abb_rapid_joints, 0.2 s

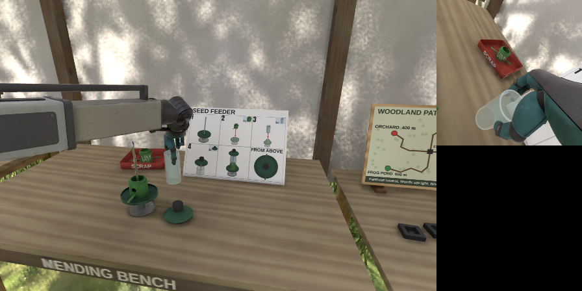R joints 49 83 209 34 -65 -67, 609 -482 128, 0 0 -100, 99 15 0, 49, tips 16 13 122, 24 77 123, 6 76 123, -9 30 72, -16 30 62. Torso joints 695. Base. Camera -261 -473 507, 91 -20 -36, -21 -98 -1
MoveAbsJ [48.6,82.8,209.3,33.8,-65.0,-66.7], vmax, fine, tool0;
g_MoveTo 48.7;
Set_thumb [15.7,12.9,122.4];
Set_index [24.1,77.0,122.9];
Set_middle [6.0,76.3,122.9];
Set_ring [-8.6,29.5,72.2];
Set_little [-16.3,30.2,62.2];
Set_torso [694.5];
Set_base [0.0,0.0,0.0];

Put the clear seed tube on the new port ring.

MoveAbsJ [48.7,86.2,188.8,33.2,-68.1,-65.2], vmax, fine, tool0;
g_MoveTo 33.7;
Set_thumb [15.7,31.1,118.3];
Set_index [22.4,67.1,121.8];
Set_middle [5.8,64.0,119.9];
Set_ring [-8.6,28.5,68.2];
Set_little [-16.4,29.9,59.4];
